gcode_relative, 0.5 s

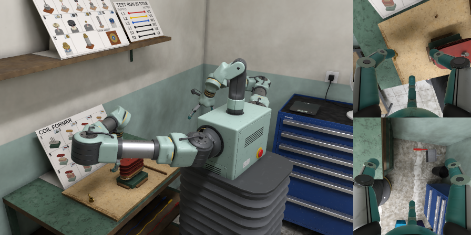R 430 -355 206, 39 -14 -91, -28 -96 2, 142, tips 0 -82 147, 71 41 147, -71 41 147. L 451 292 174, 32 4 -95, 31 -95 6, 83, tips 0 50 147, 43 -25 147, -43 -25 147. Camera -520 998 878, 59 -71 -39, -76 -65 1

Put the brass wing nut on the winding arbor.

T1 G91 G1 X0.6 Y0.3 Z-0.1
T2 G91 G1 X8.4 Y66.6 Z-84.1 A-2.7 B15.8 C20.6 S44.4
T2 M100 (thumb) 0.0 -21.1 0.1
T2 M100 (index) -17.0 10.2 0.1
T2 M100 (middle) 18.6 10.6 0.1
